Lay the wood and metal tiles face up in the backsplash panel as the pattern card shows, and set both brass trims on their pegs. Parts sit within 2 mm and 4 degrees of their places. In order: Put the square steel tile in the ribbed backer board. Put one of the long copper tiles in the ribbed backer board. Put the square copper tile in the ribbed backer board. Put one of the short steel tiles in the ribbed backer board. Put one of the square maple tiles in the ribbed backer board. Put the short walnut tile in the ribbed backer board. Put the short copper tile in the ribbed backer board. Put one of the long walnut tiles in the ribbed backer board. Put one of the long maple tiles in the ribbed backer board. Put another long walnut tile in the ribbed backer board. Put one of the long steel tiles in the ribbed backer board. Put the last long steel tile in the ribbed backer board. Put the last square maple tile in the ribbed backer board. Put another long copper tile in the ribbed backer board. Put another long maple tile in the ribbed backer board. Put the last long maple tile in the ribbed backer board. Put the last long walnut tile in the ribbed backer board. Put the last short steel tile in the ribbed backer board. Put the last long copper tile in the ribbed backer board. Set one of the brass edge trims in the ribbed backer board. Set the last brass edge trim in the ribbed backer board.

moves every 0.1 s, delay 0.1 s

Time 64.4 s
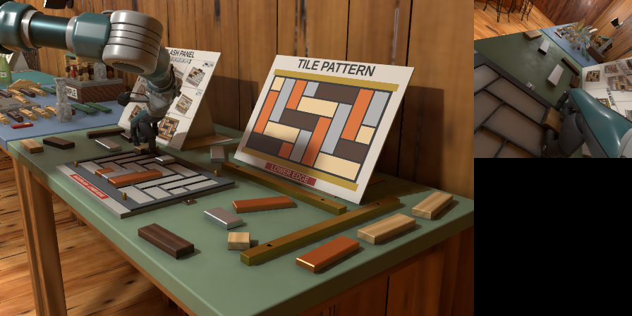C517 R436594569499600501438499578026t516519607i516575608m506544572r490540563l478539556e454515476

R499498500r500500502l501500502
R499490500r500500501
R498480501l500500501
R496470505500501500500l500500501
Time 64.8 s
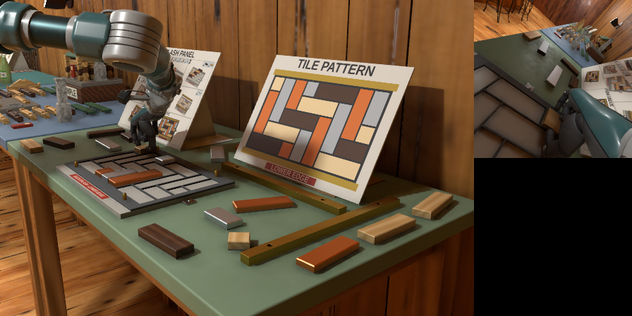C517 R436590569499600501438499578026t516519607i516575608m506544574r490540566l479538558e454514475

R493464511500502500500t500497500i500503500e502489503
R488466524500502500500t499492507i499508507e504492516
R484473535500503500500t499489513i499513515
R481484543500503500500t499486515i499513515
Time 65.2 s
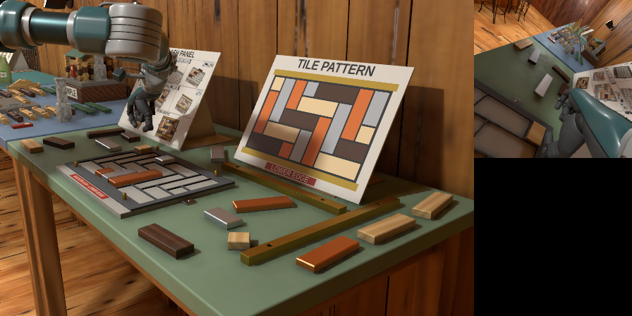C517 R432577578499600501440499580038t516511614i515584616m506544574r490540566l479538559e455511480

R480493546500503500500t499486510i500511509
R479497547500503500500t500490505i500506503
R479499547500503500500t502495502i500505501
R480501547501503499500t501498500
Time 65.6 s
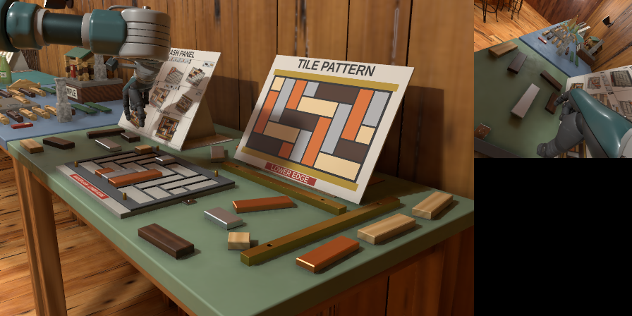C517 R424576597499600500444499583058t516497625i515596625m506544574r490540566l479538559e456513499

R480504545501503499500t499499500i500501500
R483510539501503500500e492506540
R486515530501503500500e492507532
R492516518e494507520
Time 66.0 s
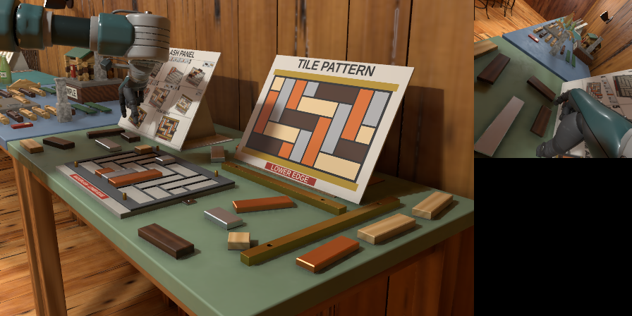C517 R417580613499600501447499585059t515496625i515597625m506544574r490540566l479538559e452515515

R495514508
R498509502500501499500
R498506500
hold
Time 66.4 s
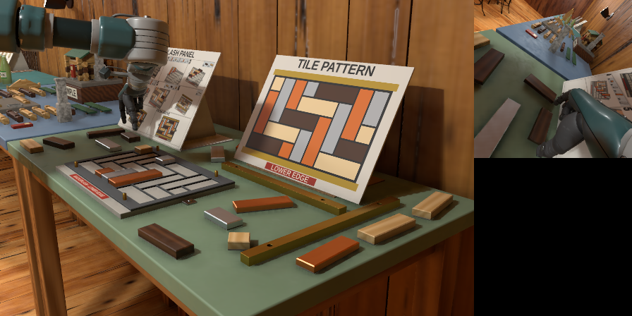C517 R416584615500600501448499586059t515496625i515597625m506544574r490540566l479538559e451517518

hold
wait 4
R498506500501499500500
R498513500501498500500
R498518499500498500500
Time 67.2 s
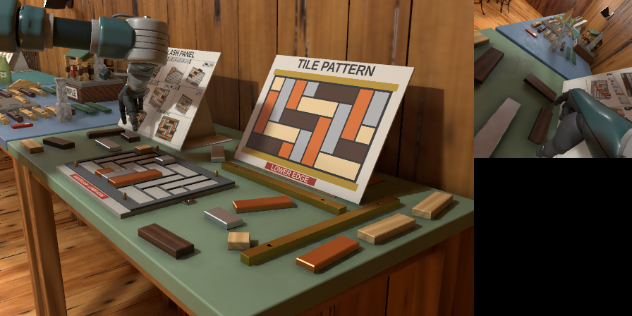C517 R416586616500600502447499585059t515496625i515597625m506544574r490540566l479538559e451519518

R499517499
R498513500
R499509500
R499504500
